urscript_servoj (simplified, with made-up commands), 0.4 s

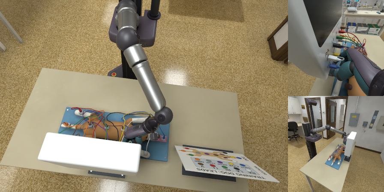R joints -10 69 32 48 97 -78 -23, 777 128 211, 59 -4 -81, -7 -100 0, 12, tips 15 27 124, 15 66 125, 6 43 72, -10 40 63, -21 39 56. Torso joints 757. Base. Camera 920 159 1079, -44 0 -90, -12 99 5
servoj([-0.1822, 1.2095, 0.5573, 0.8390, 1.6896, -1.3561, -0.3937])
rq_move(222)
set_thumb([0.015, 0.027, 0.124])
set_index([0.015, 0.066, 0.125])
set_middle([0.006, 0.043, 0.072])
set_ring([-0.010, 0.040, 0.063])
set_little([-0.021, 0.039, 0.056])
set_torso([0.757])
set_base([0.000, 0.000, 0.0000])

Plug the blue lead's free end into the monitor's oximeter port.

servoj([-0.1737, 1.1703, 0.5619, 0.9083, 1.6926, -1.3624, -0.3606])
rq_move(225)
set_thumb([0.015, 0.028, 0.124])
set_middle([0.006, 0.043, 0.075])
set_ring([-0.010, 0.040, 0.066])
set_little([-0.021, 0.039, 0.059])
